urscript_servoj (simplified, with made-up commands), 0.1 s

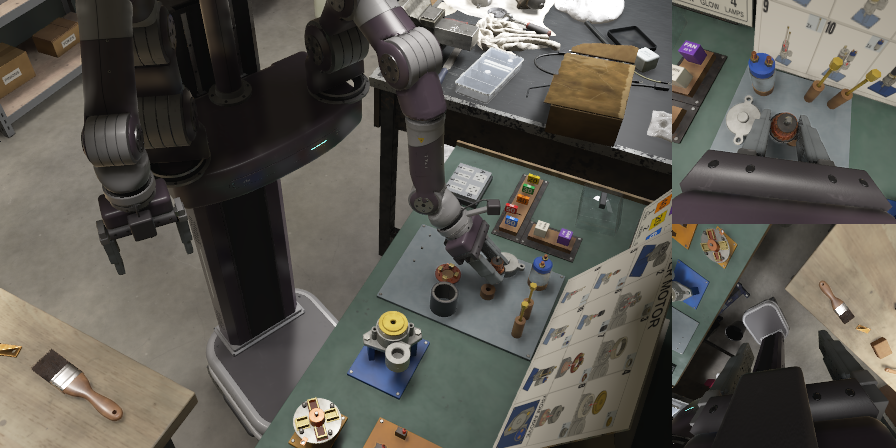R joints 33 -1 4 128 0 49 -17, 284 -332 354, 0 0 -100, -26 -97 0, 94. L joints -2 28 76 69 -143 38 -6, 488 258 59, 61 35 -71, 50 -86 0, 37. Torso joints 846. Base. Camera 1002 -486 1119, -56 39 -73, 60 80 -4
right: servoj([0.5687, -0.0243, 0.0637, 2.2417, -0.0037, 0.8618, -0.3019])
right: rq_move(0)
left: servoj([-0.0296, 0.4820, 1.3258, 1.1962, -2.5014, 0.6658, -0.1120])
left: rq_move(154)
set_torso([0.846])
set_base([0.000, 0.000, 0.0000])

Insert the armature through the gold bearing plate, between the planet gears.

right: servoj([0.5711, -0.0263, 0.0638, 2.2439, -0.0031, 0.8610, -0.3048])
left: servoj([-0.0315, 0.3627, 1.3126, 1.2924, -2.4715, 0.6405, -0.1472])
left: rq_move(177)
set_base([0.000, 0.000, -0.0002])
